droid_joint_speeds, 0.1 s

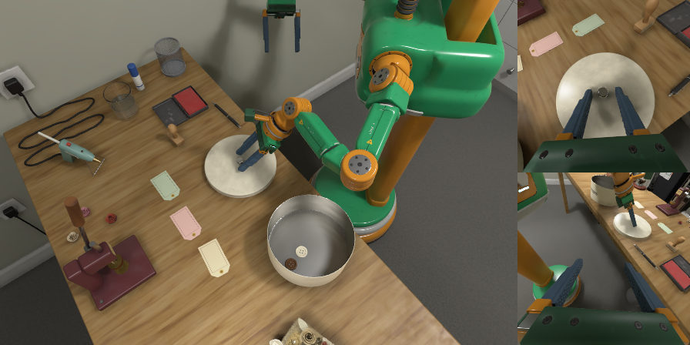R joints 56 45 -36 97 -65 89 -60, 347 -61 126, -14 80 -58, 97 24 10, 80. L joints 41 74 -46 131 43 -80 -111, 412 288 33, 59 18 -78, 29 -96 -1, 44. Torso joints 638. Camera 256 797 838, 11 -51 -86, -99 -16 -3

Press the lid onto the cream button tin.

[0.00, 0.00, 0.00, 0.00, 0.00, 0.00, 0.00, 0.00, 0.00, 0.00, 0.00, 0.00, 0.00, 0.00, 0.00, 0.46, 0.000]
